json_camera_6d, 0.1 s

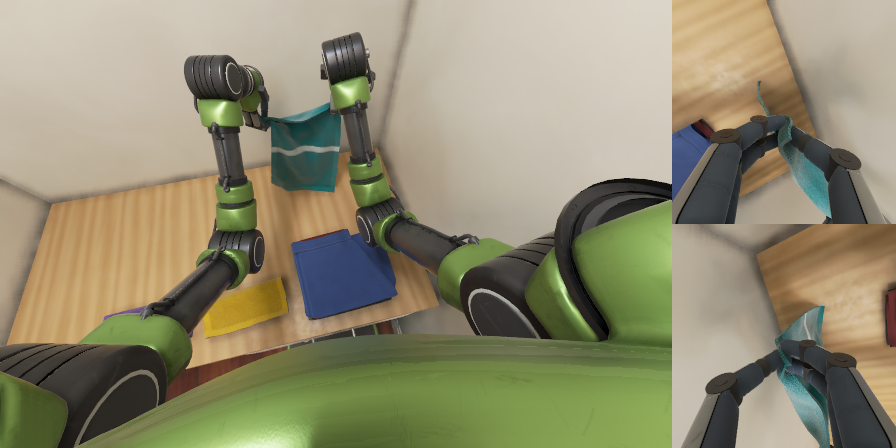R 3 -338 695, -5 19 98, 1 98 -19, 0, tips 0 -7 142, 12 5 144, -12 8 144. L -201 -287 675, -1 19 98, 27 -94 19, 0, tips 0 7 143, 12 -7 145, -12 -8 145. Base. Head -12 64. Camera 1652, 0 -44 -90
{"right": {"position": [0.003, -0.338, 0.695], "rotation": [0.998, 0.005, 0.055, 0.006, 0.981, -0.192], "gripper": 0.000, "thumb": [0.000, -0.007, 0.142], "index": [0.012, 0.005, 0.144], "middle": [-0.012, 0.008, 0.144]}, "left": {"position": [-0.201, -0.287, 0.675], "rotation": [-0.963, -0.267, 0.046, 0.271, -0.944, 0.188], "gripper": 0.000, "thumb": [0.000, 0.007, 0.143], "index": [0.012, -0.007, 0.145], "middle": [-0.012, -0.008, 0.145]}, "base": [0.000, 0.000, 0.000], "head": [-0.211, 1.116]}

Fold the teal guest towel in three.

{"right": {"position": [-0.024, -0.341, 0.660], "rotation": [0.997, 0.003, 0.074, 0.010, 0.986, -0.167], "gripper": 0.000, "thumb": [0.000, 0.014, 0.130], "index": [0.012, -0.012, 0.135], "middle": [-0.012, -0.010, 0.136]}, "left": {"position": [-0.227, -0.290, 0.641], "rotation": [-0.968, -0.249, 0.022, 0.249, -0.954, 0.169], "gripper": 0.000, "thumb": [0.000, -0.016, 0.128], "index": [0.012, 0.012, 0.135], "middle": [-0.012, 0.013, 0.135]}, "base": [0.000, 0.000, 0.000], "head": [-0.210, 1.116]}
